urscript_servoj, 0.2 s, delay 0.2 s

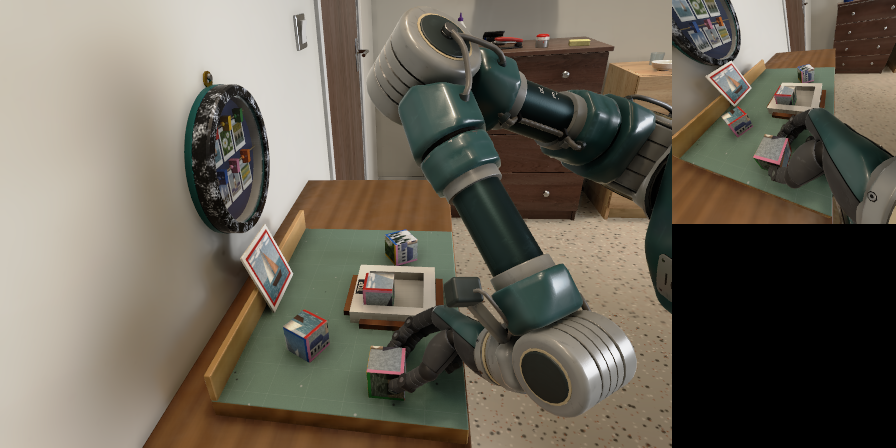R joints 117 -1 -122 121 -86 105 53, 419 -42 64, 68 -18 -71, -26 -97 0, 41, tips 15 16 125, 24 72 125, 7 71 125, -10 40 65, -21 39 59. Torso joints 554. Camera 498 345 478, -4 -88 -47, -99 8 -8
servoj([2.0383, -0.0245, -2.1352, 2.1096, -1.5069, 1.8302, 0.9264])
rq_move(146)
set_thumb([0.015, 0.016, 0.125])
set_index([0.024, 0.072, 0.125])
set_middle([0.007, 0.071, 0.125])
set_ring([-0.010, 0.040, 0.065])
set_little([-0.021, 0.039, 0.059])
set_torso([0.554])

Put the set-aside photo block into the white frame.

servoj([2.1394, 0.1450, -2.0690, 2.2174, -1.5144, 1.8045, 0.6622])
rq_move(188)
set_thumb([0.016, 0.032, 0.122])
set_index([0.023, 0.065, 0.124])
set_middle([0.006, 0.063, 0.123])
set_ring([-0.010, 0.040, 0.061])
set_little([-0.020, 0.039, 0.056])
